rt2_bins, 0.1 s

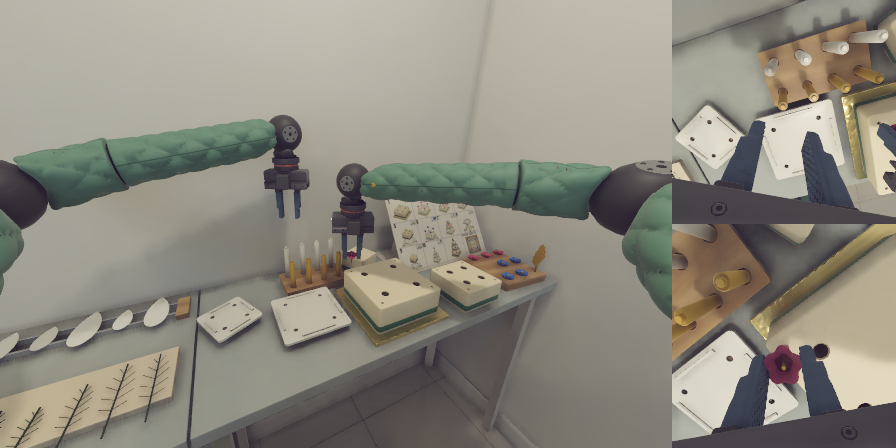R 790 11 140, 0 0 -100, 9 -100 0, 28. L 804 188 252, 0 0 -100, -1 -100 0, 34. Base. Head 4 20. Camera 157 9 467, 93 7 -35, 8 -100 0

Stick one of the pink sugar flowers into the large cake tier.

0 126 128 124 128 128 128 198 128 128 128 128 128 128 177 128 128 128 128 128
